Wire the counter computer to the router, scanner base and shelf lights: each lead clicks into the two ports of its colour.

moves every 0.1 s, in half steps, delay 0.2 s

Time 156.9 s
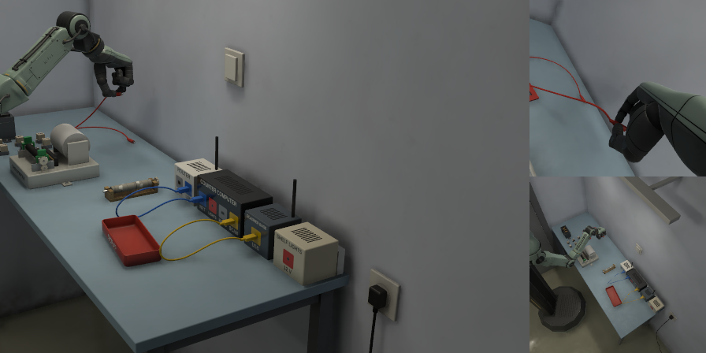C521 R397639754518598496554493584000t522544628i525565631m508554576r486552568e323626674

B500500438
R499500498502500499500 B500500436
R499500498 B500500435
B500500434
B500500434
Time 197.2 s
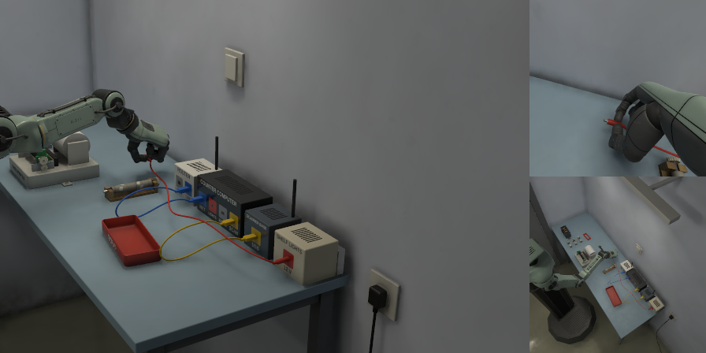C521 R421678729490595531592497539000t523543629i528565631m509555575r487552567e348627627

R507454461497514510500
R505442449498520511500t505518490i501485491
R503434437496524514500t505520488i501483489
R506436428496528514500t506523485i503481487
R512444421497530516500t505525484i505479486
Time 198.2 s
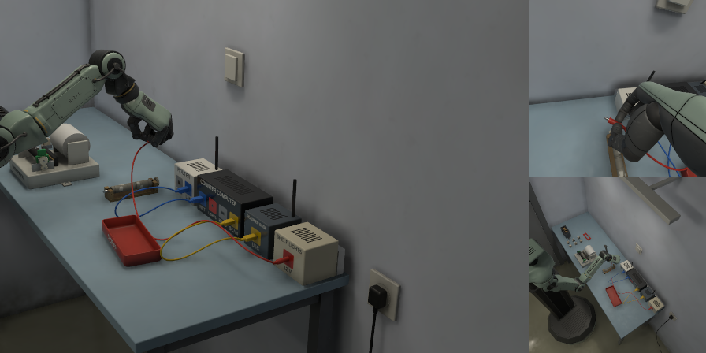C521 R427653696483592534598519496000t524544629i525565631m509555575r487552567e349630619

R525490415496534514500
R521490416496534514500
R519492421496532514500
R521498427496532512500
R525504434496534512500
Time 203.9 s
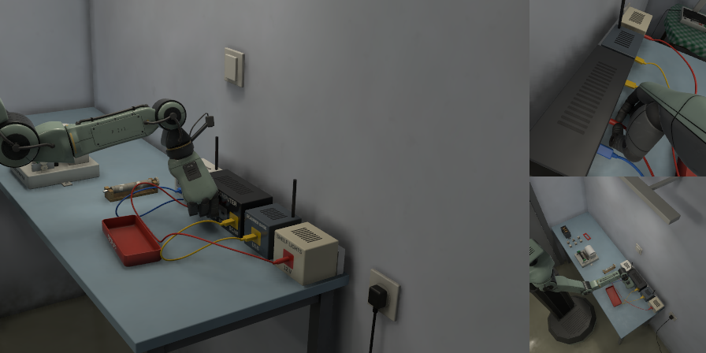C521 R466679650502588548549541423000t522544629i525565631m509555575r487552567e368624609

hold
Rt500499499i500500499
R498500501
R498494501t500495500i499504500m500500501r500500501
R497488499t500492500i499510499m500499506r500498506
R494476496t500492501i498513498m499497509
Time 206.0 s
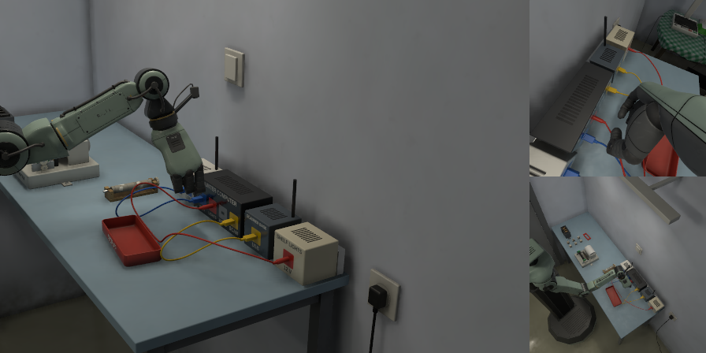C521 R457660644502588548549541423012t522534629i523579630m508552589r487549580e363628606

R462480477t497489507i498511507
R473486484t496489512i498507510
R489494493t498489515i498510516
R497500499t500490512i499509512
Rt503491507i500511507
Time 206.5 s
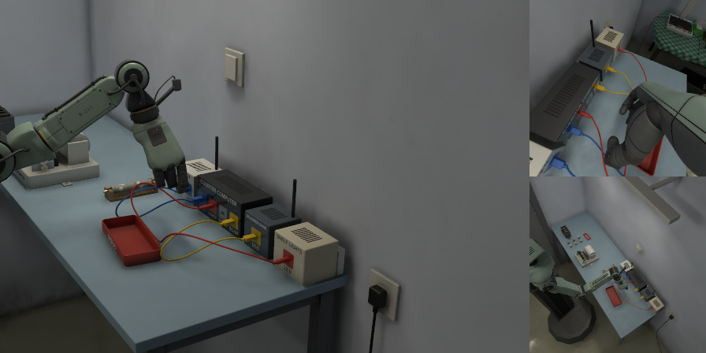C521 R448654638503588548549541423035t520519636i521594637m508552589r487549580e357631603

Rt502491503i500510502
Rt502489501i500511501
Rt501488500i500511500
Rt498488499i500510499
Rt498489498i500509498
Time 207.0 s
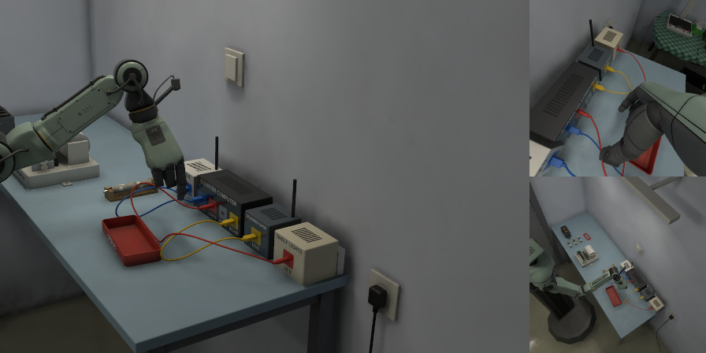C521 R448654638502588548549541423061t521502649i519612650m508552589r487549580e357631603

hold
hold
hold
Rt500499500
hold
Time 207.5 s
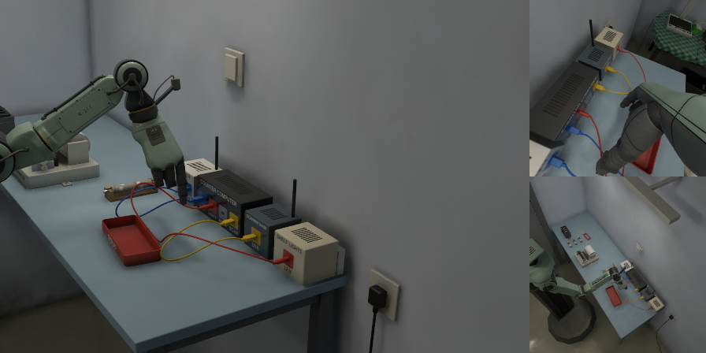C521 R448654638502588548549541423082t520488647i519624648m508552589r487549580e357631603

hold
hold
hold
hold
hold
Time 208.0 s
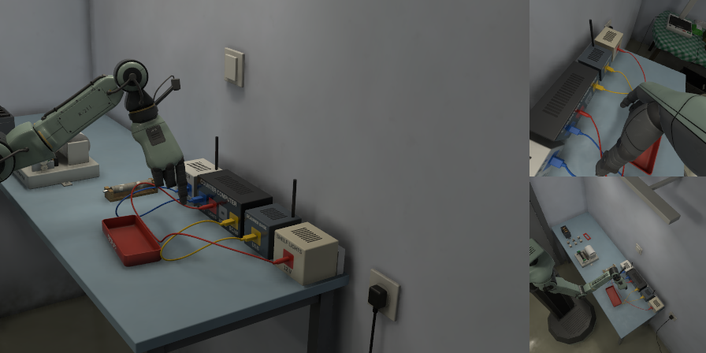C521 R448654638502588548549541423083t520487647i519624648m508552589r487549580e357631603

hold
hold
hold
hold
hold
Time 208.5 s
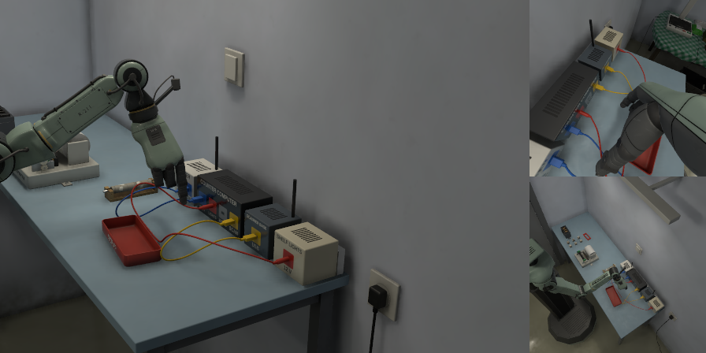C521 R448654638502588548549541423083t520487647i519624648m508552589r487549580e357631603

done
